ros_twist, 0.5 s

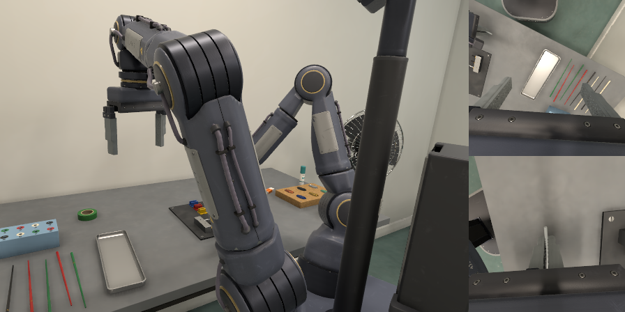R 349 -90 824, 4 11 -99, 93 -36 0, 4. L 411 174 1154, 0 0 -100, 0 100 0, 110. Base. Camera -145 586 1309, 57 -79 -25, -80 -60 6

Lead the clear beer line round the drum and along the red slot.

right_twist: {linear: {x: -0.060, y: -0.188, z: 0.059}, angular: {x: 0.47, y: -0.02, z: 1.14}}
right_gripper: {position: 0.000}
left_twist: {linear: {x: 0.000, y: -0.002, z: 0.000}, angular: {x: 0.00, y: 0.00, z: 0.00}}
left_gripper: {position: 0.110}
cmd_vel: {linear: {x: 0.000, y: 0.000}, angular: {z: 0.000}}
